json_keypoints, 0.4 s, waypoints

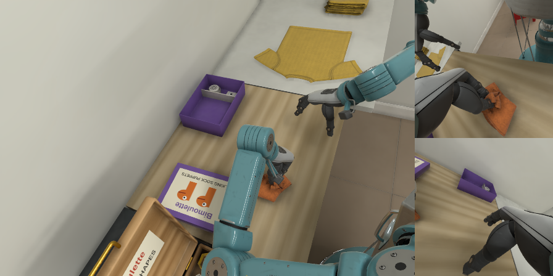R 469 -86 869, 0 14 -99, 100 -1 0, 96, tips 15 -12 123, 21 105 124, 4 106 125. L 430 118 824, 0 24 -97, 1 97 24, 0, tips 17 -35 125, 22 -49 125, 4 -47 125. Base. Camera 169 425 1544, 56 -28 -78, -61 -78 -16
{"right": {"points": [469.1, -102.0, 987.4, 411.5, -84.9, 868.4, 527.5, -86.5, 868.6], "thumb": [14.8, -12.2, 122.8], "index": [21.1, 105.4, 124.3], "middle": [3.7, 105.8, 125.3]}, "left": {"points": [429.9, 88.2, 940.8, 430.3, 127.3, 826.9, 430.1, 107.9, 822.0], "thumb": [16.9, -34.5, 125.1], "index": [21.8, -49.4, 125.4], "middle": [4.5, -46.6, 125.0]}, "base": [0.0, 0.0, 0.000]}

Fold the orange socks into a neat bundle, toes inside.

{"right": {"points": [469.1, -101.9, 987.4, 411.8, -84.8, 868.4, 527.2, -86.5, 868.6], "thumb": [15.0, -12.0, 122.6], "index": [21.1, 105.8, 124.2], "middle": [3.7, 106.0, 125.3]}, "left": {"points": [429.5, 64.5, 940.7, 429.8, 104.4, 827.0, 429.6, 83.3, 821.7], "thumb": [15.8, -32.6, 124.0], "index": [21.6, -62.6, 126.4], "middle": [3.5, -62.5, 125.9]}}
